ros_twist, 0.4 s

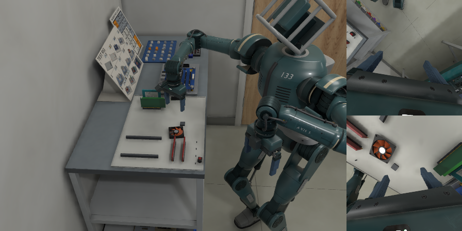R 395 -337 960, -1 -1 -100, 32 -95 0, 84. L 413 262 1115, 0 0 -100, 0 100 0, 110. Base. Camera 1015 811 1916, -37 -70 -62, -87 50 -4

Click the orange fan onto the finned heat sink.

right_twist: {linear: {x: 0.079, y: 0.149, z: -0.048}, angular: {x: 0.03, y: -0.01, z: 1.47}}
right_gripper: {position: 0.084}
left_twist: {linear: {x: 0.000, y: 0.000, z: 0.000}, angular: {x: 0.00, y: 0.00, z: 0.00}}
left_gripper: {position: 0.110}
cmd_vel: {linear: {x: 0.000, y: 0.000}, angular: {z: 0.000}}
